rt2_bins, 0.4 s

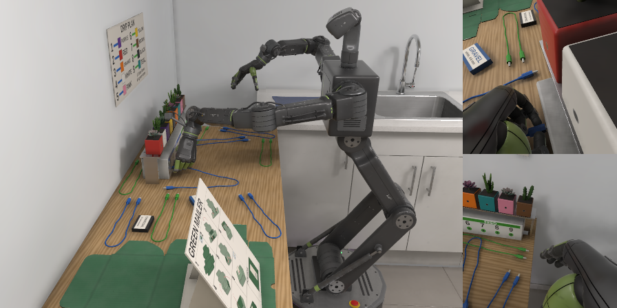R 428 -300 199, 12 41 -90, 96 -27 0, 96, tips 15 -12 123, 21 106 124, 4 106 125, -13 107 122, -28 104 102. L 682 223 19, 41 -14 -90, 11 -97 20, 0, tips 16 -36 105, 18 -58 108, 7 -45 63, -11 -43 56, -22 -42 51. Base. Camera 377 1712 764, 5 -91 -41, -100 -5 -1

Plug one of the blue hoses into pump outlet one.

0 128 128 128 128 128 128 0 128 128 128 128 128 128 128 128 128 128 128 128 128 128 128 132 127 129 128 128 128 255 128 128 128 128 128 128 128 128 128 128 128 128 128 128 128 128 128 128
